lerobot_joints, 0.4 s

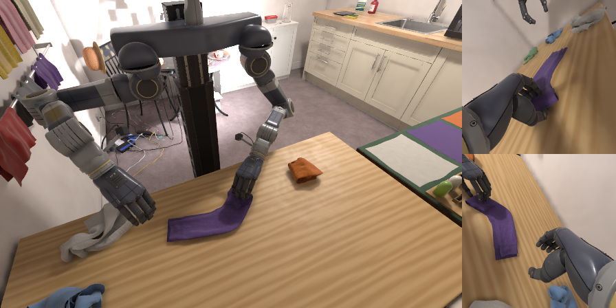R joints 89 86 -84 107 100 -62 -20, 428 -323 958, 0 0 -100, 81 58 0, 50, tips 15 14 124, 21 79 125, 4 80 125, -13 80 122, -28 82 109. L joints 78 31 -116 114 40 -41 -14, 387 -3 805, 21 -30 -93, -53 77 -36, 36, tips 15 -24 123, 21 -74 125, 4 -77 125, -13 -75 122, -27 -77 109. Torso joints 530. Base. Camera 840 -225 1449, -68 29 -67, 41 91 -3
{"right_j1.pos": 89.1, "right_j2.pos": 85.8, "right_j3.pos": -83.7, "right_j4.pos": 107.0, "right_j5.pos": 100.1, "right_j6.pos": -62.0, "right_j7.pos": -20.5, "right_grip.pos": 52, "right_thumb_x.pos": 14.5, "right_thumb_y.pos": 14.1, "right_thumb_z.pos": 124.1, "right_index_x.pos": 21.0, "right_index_y.pos": 79.4, "right_index_z.pos": 125.3, "right_middle_x.pos": 4.0, "right_middle_y.pos": 79.5, "right_middle_z.pos": 125.1, "right_ring_x.pos": -12.6, "right_ring_y.pos": 79.8, "right_ring_z.pos": 121.9, "right_little_x.pos": -27.8, "right_little_y.pos": 82.0, "right_little_z.pos": 109.0, "left_j1.pos": 78.1, "left_j2.pos": 31.1, "left_j3.pos": -116.1, "left_j4.pos": 113.9, "left_j5.pos": 39.9, "left_j6.pos": -40.7, "left_j7.pos": -14.5, "left_grip.pos": 38, "left_thumb_x.pos": 15.2, "left_thumb_y.pos": -24.1, "left_thumb_z.pos": 123.4, "left_index_x.pos": 20.9, "left_index_y.pos": -74.4, "left_index_z.pos": 124.7, "left_middle_x.pos": 4.1, "left_middle_y.pos": -76.8, "left_middle_z.pos": 124.8, "left_ring_x.pos": -12.6, "left_ring_y.pos": -74.7, "left_ring_z.pos": 121.6, "left_little_x.pos": -27.3, "left_little_y.pos": -76.6, "left_little_z.pos": 109.4, "t1.pos": 530.2, "forward.pos": 0.0, "left.pos": 0.0, "turn_left.pos": 0.0}

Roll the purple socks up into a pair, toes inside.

{"right_j1.pos": 89.1, "right_j2.pos": 85.8, "right_j3.pos": -83.7, "right_j4.pos": 106.9, "right_j5.pos": 100.1, "right_j6.pos": -62.0, "right_j7.pos": -20.5, "right_grip.pos": 53, "right_thumb_x.pos": 14.6, "right_thumb_y.pos": 13.8, "right_thumb_z.pos": 124.0, "right_index_x.pos": 21.0, "right_index_y.pos": 78.9, "right_index_z.pos": 125.3, "right_middle_x.pos": 4.1, "right_middle_y.pos": 79.8, "right_middle_z.pos": 125.1, "right_ring_x.pos": -12.5, "right_ring_y.pos": 80.0, "right_ring_z.pos": 121.9, "right_little_x.pos": -27.8, "right_little_y.pos": 82.2, "right_little_z.pos": 108.9, "left_j1.pos": 83.0, "left_j2.pos": 35.6, "left_j3.pos": -123.1, "left_j4.pos": 113.3, "left_j5.pos": 45.3, "left_j6.pos": -28.6, "left_j7.pos": -18.1, "left_grip.pos": 36, "left_thumb_x.pos": 15.7, "left_thumb_y.pos": -24.1, "left_thumb_z.pos": 124.4, "left_index_x.pos": 20.8, "left_index_y.pos": -71.3, "left_index_z.pos": 125.5, "left_middle_x.pos": 4.2, "left_middle_y.pos": -72.9, "left_middle_z.pos": 125.5, "left_ring_x.pos": -12.6, "left_ring_y.pos": -68.9, "left_ring_z.pos": 121.6, "left_little_x.pos": -27.3, "left_little_y.pos": -70.8, "left_little_z.pos": 109.4, "t1.pos": 530.2, "forward.pos": 0.0, "left.pos": 0.1, "turn_left.pos": 0.0}
